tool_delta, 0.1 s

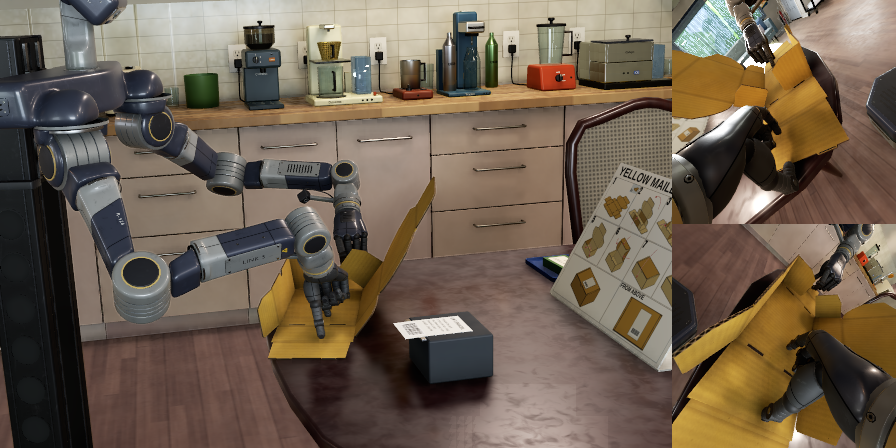R -46 605 1673, 11 99 -1, 10 0 100, 71, tips 15 -12 122, 15 104 124, 6 44 74, -10 40 66, -21 39 60. L -5 613 2034, 1 99 -16, -1 16 99, 30, tips 16 -15 108, 16 -76 107, 6 -43 75, -10 -40 66, -21 -39 60. Base. Camera 1368, -1 24 97, 100 4 0

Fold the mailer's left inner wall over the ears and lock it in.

R502497515504501499485t496506501i503488503m500500500r500500500l500500500 L500488483511500501497t500498498i500500500m500500500r500500500l501500500 B500500500
